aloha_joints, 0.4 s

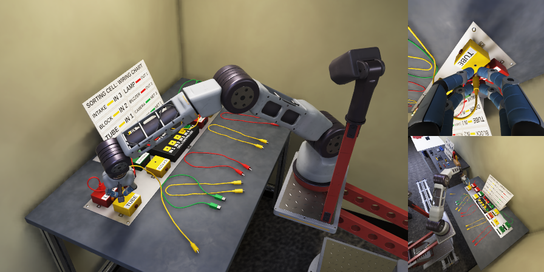R joints -45 49 67 -28 66 16, 879 415 111, 30 -31 -90, 75 66 2, 5, tips 18 -10 146, 18 11 147, -18 12 147, -18 -12 147. Torso joints 345. Base. Camera 270 1028 930, 35 -72 -60, -91 -42 -2
[-0.778, 0.861, 1.178, -0.492, 1.152, 0.271, 0.04, 0.018, -0.010, 0.146, 0.018, 0.011, 0.147, -0.018, 0.012, 0.147, -0.018, -0.012, 0.147, 0.345, 0.000, 0.000, 0.000]

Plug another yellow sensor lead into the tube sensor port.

[-0.783, 0.870, 1.191, -0.513, 1.132, 0.296, 0.04, 0.018, -0.010, 0.146, 0.018, 0.010, 0.146, -0.018, -0.008, 0.138, -0.018, 0.009, 0.137, 0.345, 0.000, 0.000, 0.000]
